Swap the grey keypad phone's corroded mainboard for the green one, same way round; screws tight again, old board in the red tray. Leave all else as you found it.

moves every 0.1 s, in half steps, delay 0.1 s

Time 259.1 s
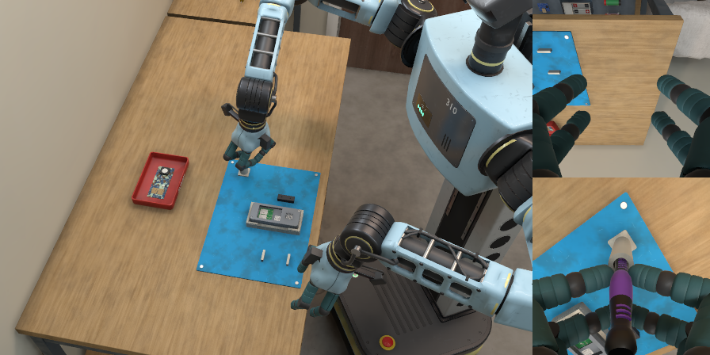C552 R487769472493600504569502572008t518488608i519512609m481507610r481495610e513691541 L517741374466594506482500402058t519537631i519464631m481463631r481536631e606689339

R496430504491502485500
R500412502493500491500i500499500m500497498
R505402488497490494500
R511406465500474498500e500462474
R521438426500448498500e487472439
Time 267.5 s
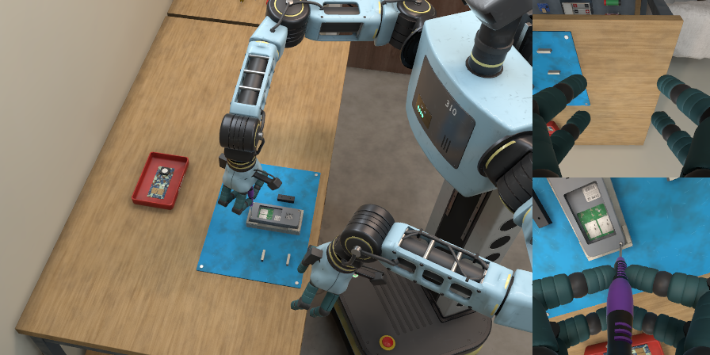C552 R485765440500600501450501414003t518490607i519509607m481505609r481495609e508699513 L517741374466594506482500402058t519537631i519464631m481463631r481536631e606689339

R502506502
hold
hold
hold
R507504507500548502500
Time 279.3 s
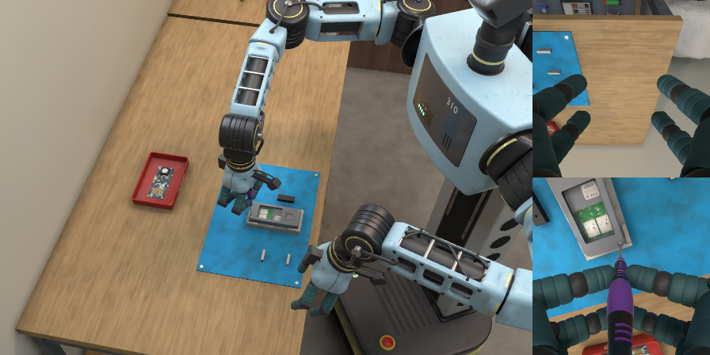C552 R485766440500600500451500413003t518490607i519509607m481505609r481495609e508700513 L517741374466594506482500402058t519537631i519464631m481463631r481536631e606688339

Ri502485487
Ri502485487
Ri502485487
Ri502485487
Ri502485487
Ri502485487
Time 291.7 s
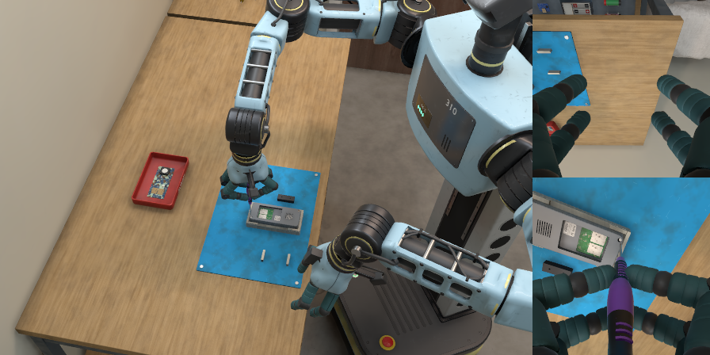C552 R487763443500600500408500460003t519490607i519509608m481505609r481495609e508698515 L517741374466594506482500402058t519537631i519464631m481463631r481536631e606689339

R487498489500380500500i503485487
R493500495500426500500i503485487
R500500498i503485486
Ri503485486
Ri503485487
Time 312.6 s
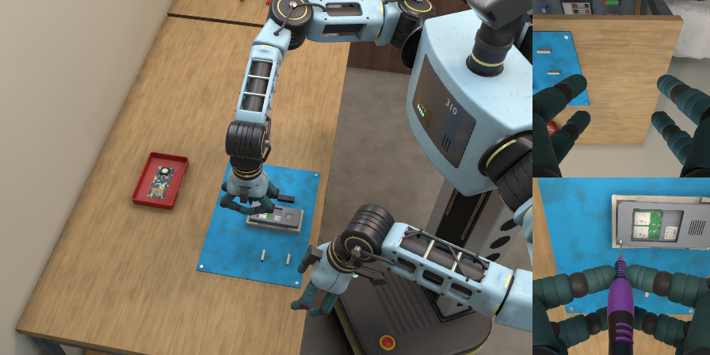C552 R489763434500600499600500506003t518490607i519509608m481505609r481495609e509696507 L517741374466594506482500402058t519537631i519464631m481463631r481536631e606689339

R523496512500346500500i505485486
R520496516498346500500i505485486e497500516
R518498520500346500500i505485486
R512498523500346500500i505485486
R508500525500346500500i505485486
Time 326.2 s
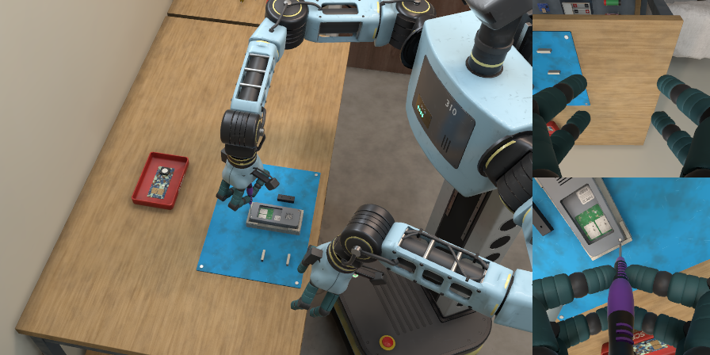C552 R485763441499600500447500415003t518490607i519509608m481505609r481495609e508701514 L517741374466594506482500402058t519537631i519464631m481463631r481536631e606689339

Ri506485486
R502500502i506485486
Ri506485486
Ri506485486
R502504502498498500500i506485486
R504508502i506485486
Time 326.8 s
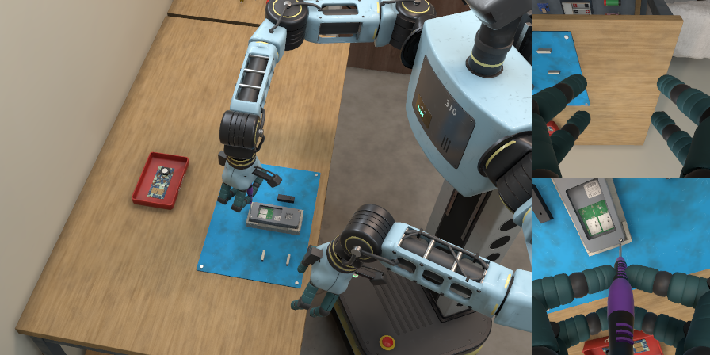C552 R485763441499600500451500413003t518490607i519509608m481505609r481495609e508702514 L517741374466594506482500402058t519537631i519464631m481463631r481536631e606689339

R504510502i506485486
R504510502i506485486
R502508502i506485486
R502506502i506485486
R500506502i506485486
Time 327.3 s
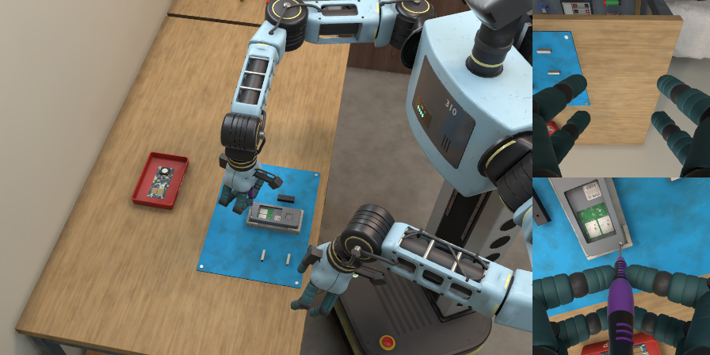C552 R485765441499600500452499412003t518490607i519509608m481505609r481495609e508703514 L517741374466594506482500402058t519537631i519464631m481463631r481536631e606689339

R500506502i506485486
Ri506485486
Ri506485486
Ri506485486
Ri506485486
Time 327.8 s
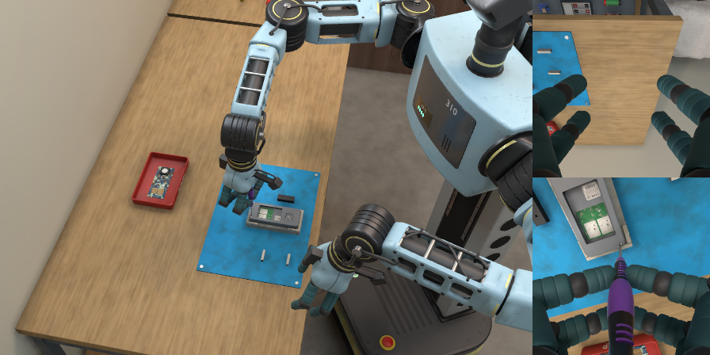C552 R485766441499600499452499412003t518490607i519509607m481505609r481495609e508703514 L517741374466594506482500402058t519537631i519464631m481463631r481536631e606689339

Ri506485487
R502504502i506485487
Ri506485486
Ri506485486
Ri506485487
Ri506485487
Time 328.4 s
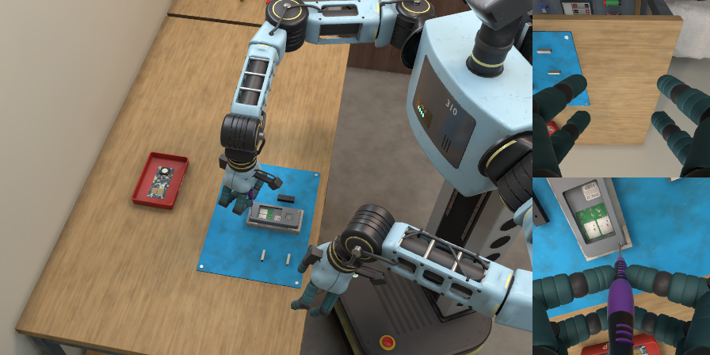C552 R485766440499600499452499412003t518490607i519509607m481505609r481495609e508703514 L517741374466594506482500402058t519537631i519464631m481463631r481536631e606689339

Ri506485487
Ri506485487
Ri506485486
Ri506485486
Ri506485487
Ri506485487
Ri506485487
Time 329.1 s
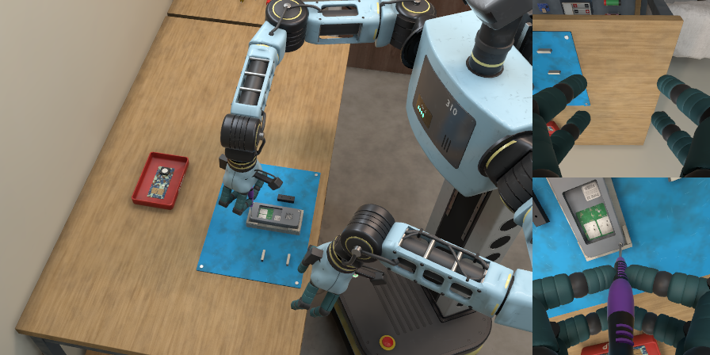C552 R485766440499600499452499412003t518490607i519509607m481505609r481495609e508703514 L517741374466594506482500402058t519537631i519464631m481463631r481536631e606689339

Ri506485486
Ri506485486
Ri506485487
Ri506485487
Ri506485487
Ri506485487
R502504504500512502500i506485486
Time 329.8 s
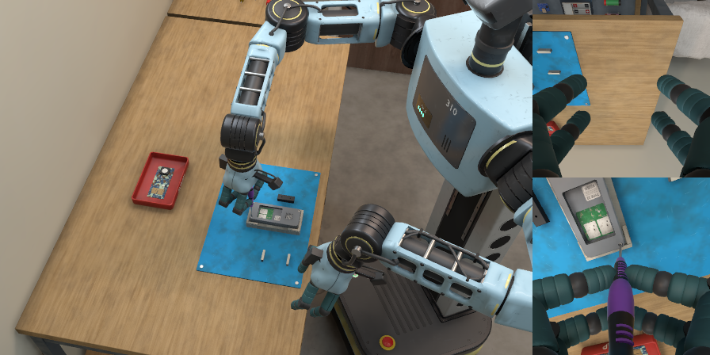C552 R485766440499600499452499412003t518490607i519509607m481505609r481495609e508703514 L517741374466594506482500402058t519537631i519464631m481463631r481536631e606689339

R507504507500554502500i506485486
R511504513502600500500i506485487
R517504515502636500500i506485487e501492512
R521504514500652500500i506485487
R523504510500658500500i506485486
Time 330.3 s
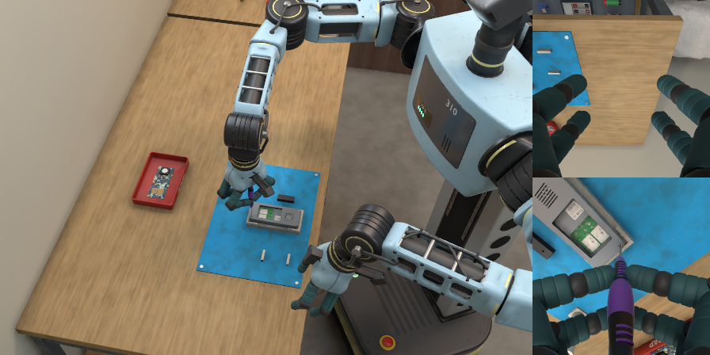C552 R487766442499600500409499458003t518490607i519509608m481505609r481495609e508702516 L517741374466594506482500402058t519537631i519464631m481463631r481536631e606689339

R525504506500658500500i506485486
R524504502502658500500i506485486
R524504496502658500500i506485487
R521504490502660500500i506485487
R519504486500660500500i506485487
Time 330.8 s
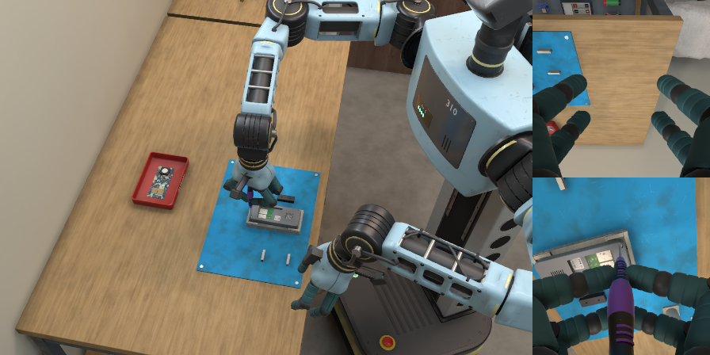C552 R492766441500600501421499561003t518490607i519509607m481505609r481495609e508701516 L517741374466594506482500402058t519537631i519464631m481463631r481536631e606689339

R515504485500660498500i506485486e500496480
R510504481500658498500i506485486e502492480
R504504480500658498500i506485486e502492476
R500504478500658500500i506485487e502498474
R494504480502658500500i506485487
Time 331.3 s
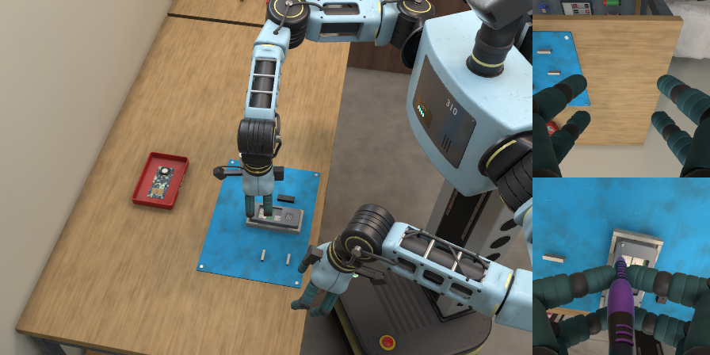C552 R493766437501600500518500598003t518490607i519509607m481505609r481495609e508700512 L517740374465594506482500402058t519537631i519464631m481463631r481536631e606689339

R490504481500658500500i506485486
R485504485500660498500i506485486
R483504487500660498500i506485487
R479504494500660498500i506485487
R478504498500658500500i506485487
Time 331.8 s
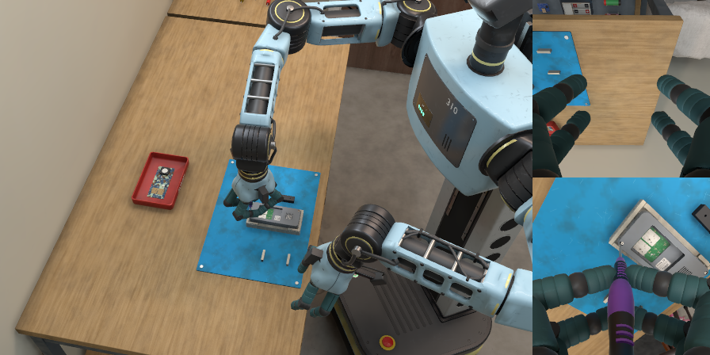C552 R490766434501600499596499528003t518490607i519509607m481505609r481495609e509700508 L517741374466594506482500402058t519537631i519464631m481463631r481536631e606689339

R478504504500658500500i506485487
R479502508500658500500i506485486
R481498514498658500500i506485486e500488504
R484498520500658500500i506485486
R488500523500658500500i506485486
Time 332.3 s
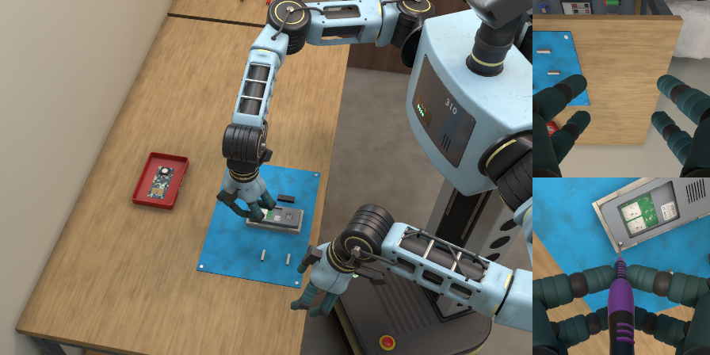C552 R486766435499600499569499428003t518490607i519509608m481505609r481495609e509698508 L517741374466594506482500402058t519537631i519464631m481463631r481536631e606689339

R492498523500648500500i506485486
R495500516500604500500i506485486
R499498510500558500500i506485486
Ri506485486
Ri506485486
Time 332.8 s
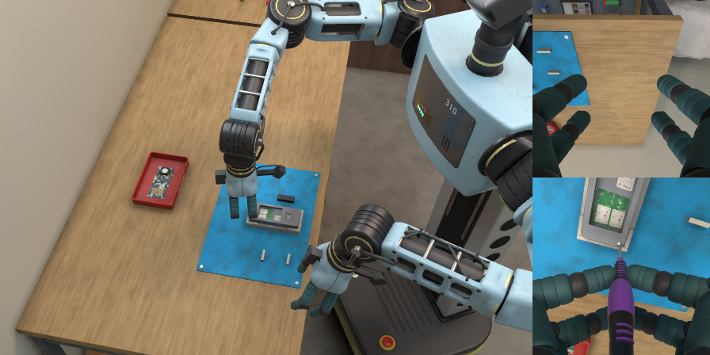C552 R484766438499600499508499400003t518490607i519509608m481505609r481495609e509697510 L517741374466594506482500402058t519537631i519464631m481463631r481536631e606689339

Ri506485486
Ri506485486
R502494504i506485486
R502488504i506485486
R502484504500492500500i506485486
R504488500500478500500i506485486
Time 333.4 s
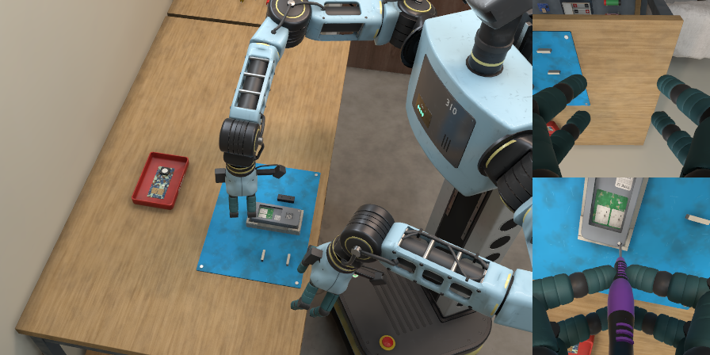C552 R484765438499600499508500400003t518490607i519509608m481505609r481495609e509696510 L517741374466594506482500402058t519537631i519464631m481463631r481536631e606689339

R505492493500444500500i506485486
R507496487500404498500i506485486
R511496485500372498500i506485486
R515496485500356500500i506485486
R519496488498348500500i506485486
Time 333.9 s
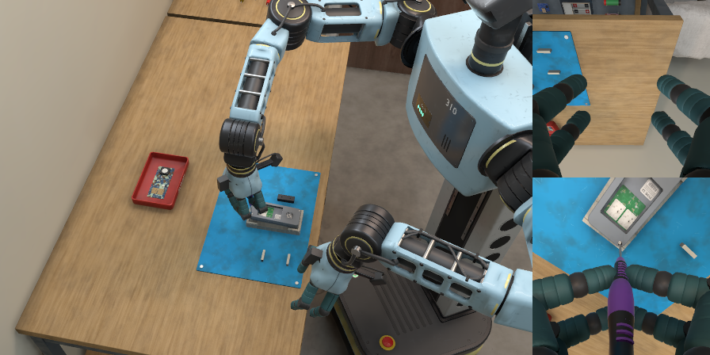C552 R486764435500600499566500425003t518490607i519509608m481505609r481495609e509697508 L517741374466594506482500402058t519537631i519464631m481463631r481536631e606689339

R523496490498346500500i506485486
R524496496500346500500i506485486
R524496500500346500500i506485486
R525496506500346500500i506485486
R525496510500346500500i506485486
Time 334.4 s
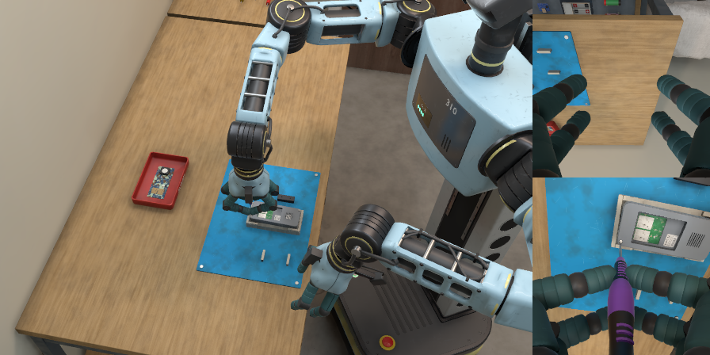C552 R490764434501600499598499522003t518490607i519509608m481505609r481495609e509699508 L517741374466594506482500402058t519537631i519464631m481463631r481536631e606689339

R522496516500346500500i506485486e499496516
R518496520500346500500i506485486
R512498523500346500500i506485486
R510498523500346498500i506485486
R504500526500346498500i506485486
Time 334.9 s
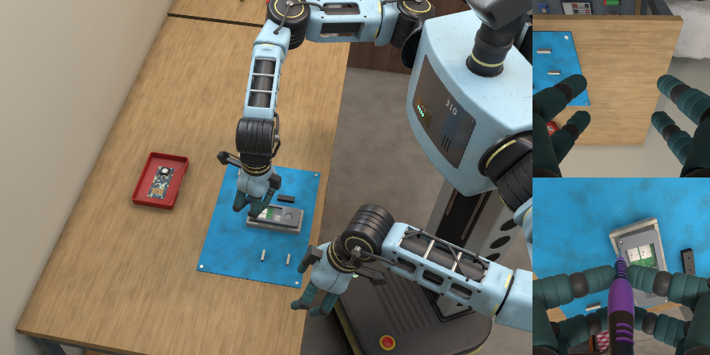C552 R493763437501600500528499596003t518490607i519509608m481505609r481495609e508699512 L517741374466594506482500402058t519537631i519464631m481463631r481536631e606689339

R500500526500346498500i506485486
R494500527500346500500i506485486
R490498525498346500500i506485486
R486498521498346500500i506485486
R483498518500346500500i506485486
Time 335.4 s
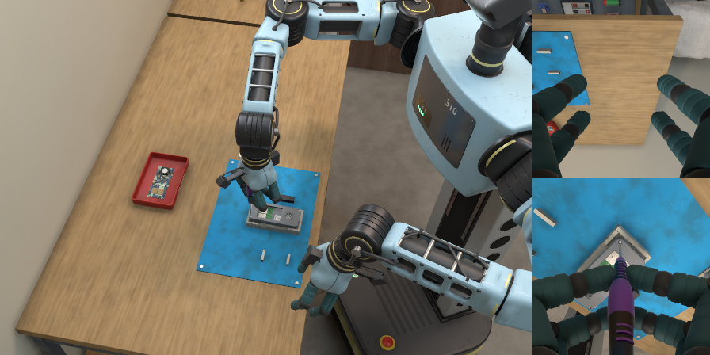C552 R492763442500600501429500570003t518490607i519509608m481505609r481495609e508700516 L517741374466594506482500402058t519537631i519464631m481463631r481536631e606689339

R481500512500346500500i506485486e500500502
R479500508500346500500i506485486
R478500502500346500500i506485486
R478498498500344500500i506485486
R479498492500344500500i506485486
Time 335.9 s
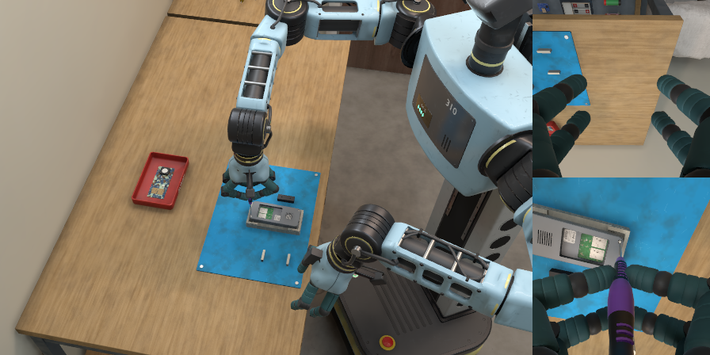C552 R487763443499600501404499471003t518490607i519509608m481505609r481495609e508701516 L517741374466594506482500402058t519537631i519464631m481463631r481536631e606689339

R481498488500346500500i506485486
R487500489498376500500i507485486
R493498493498422502500i507485486
Ri507485486
Ri507485486
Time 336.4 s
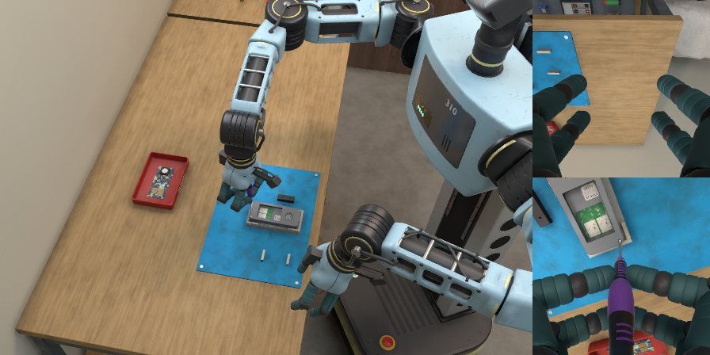C552 R485763441499600500451499413003t518490607i519509608m481505609r481495609e508702514 L517741374466594506482500402058t519537631i519464631m481463631r481536631e606689339

R500498502500496500500i507485486
Ri507485486
Ri507485486
R502500502i507485486
Ri507485486
Rt500510493i507485486
R502500504i507485486
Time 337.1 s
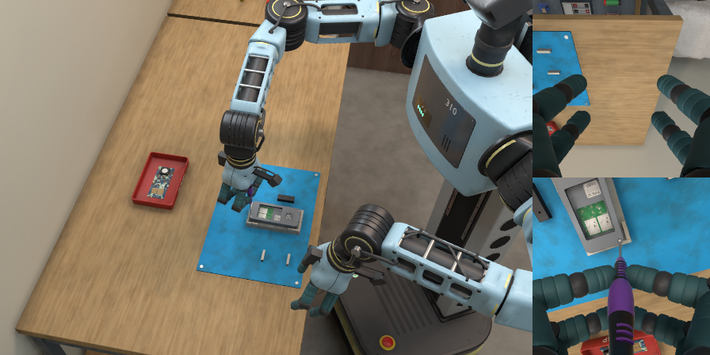C552 R485763441499600500452499412003t518490607i519509608m481505609r481495609e508702514 L517741374466594506482500402058t519537631i519464631m481463631r481536631e606689339

Ri507485486
R502500504i507485486
Ri507485486
Ri507485486
R502498502i507485486
Ri507485486
R502500502i507485486
R502504502i507485486
R502508502i507485486
R500510504i507485486
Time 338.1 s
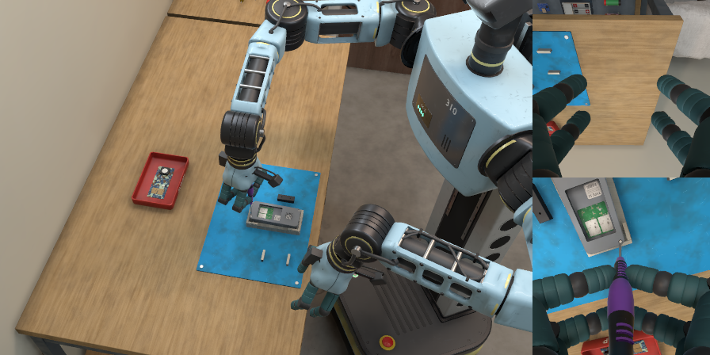C552 R485764441499600500452499412003t518490607i519509608m481505609r481495609e508702514 L517741374466594506482500402058t519537631i519464631m481463631r481536631e606689339

R500508504i507485486
R500508504i507485486
R502506502i507485486
R502508502i507485486
R502508502i507485486
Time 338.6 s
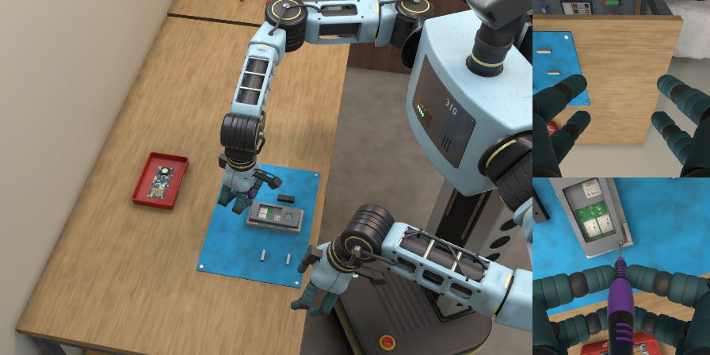C552 R485765441499600500452499412003t518490607i519509608m481505609r481495609e508703514 L517741374466594506482500402058t519537631i519464631m481463631r481536631e606689339

Ri507485486
Ri507485486
Ri507485486
Ri507485486
Ri507485486
Ri507485486
R502504502i507485486
R502498502i507485486
R502496500i507485486
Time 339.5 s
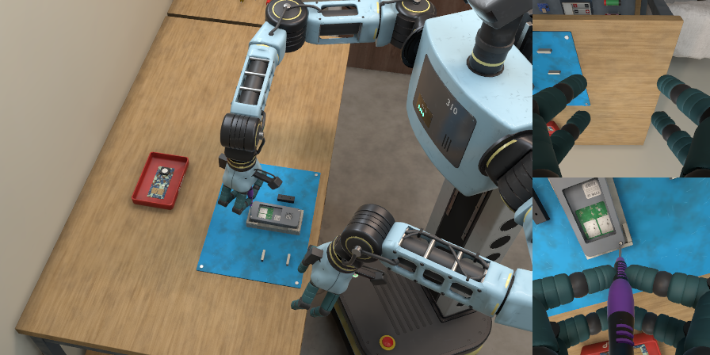C552 R485766441499600499452499412003t518490607i519509607m481505609r481495609e508703514 L517741374466594506482500402058t519537631i519464631m481463631r481536631e606689339

Ri507485486
R502500502i507485486
R504504502i507485486
R502506504i507485486
R502506502i507485486
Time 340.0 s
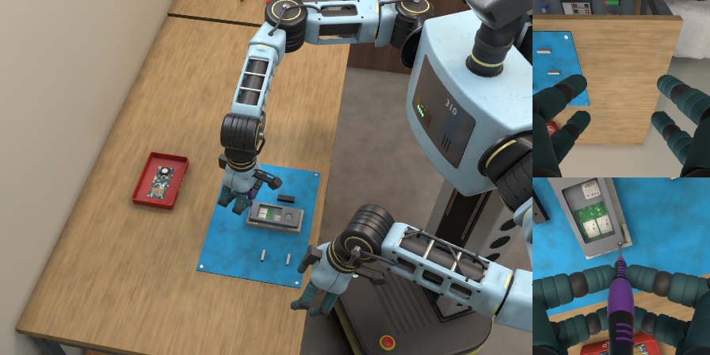C552 R485765441499600500452499412003t518490607i519509607m481505609r481495609e508703514 L517741374466594506482500402058t519537631i519464631m481463631r481536631e606689339

Ri507485486
Ri507485486
Ri507485486
Rt499510492i507485486
Ri507485486
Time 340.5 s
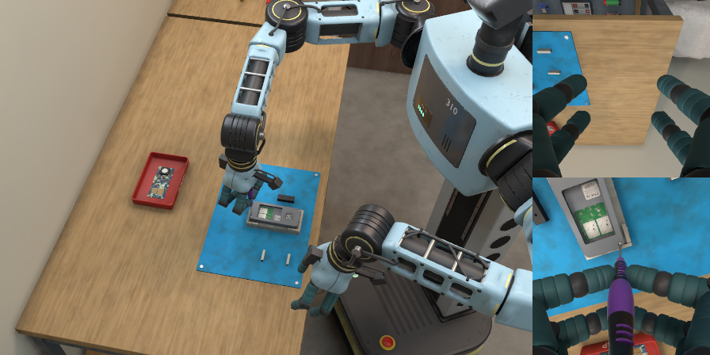C552 R485766440499600499452499412003t518490607i519509607m481505609r481495609e508703514 L517741374466594506482500402058t519537631i519464631m481463631r481536631e606689339

Ri507485486
Ri507485486
Rt500510492i507485486
Ri507485486
Ri507485486
Ri507485487
Ri507485487
Ri507485487
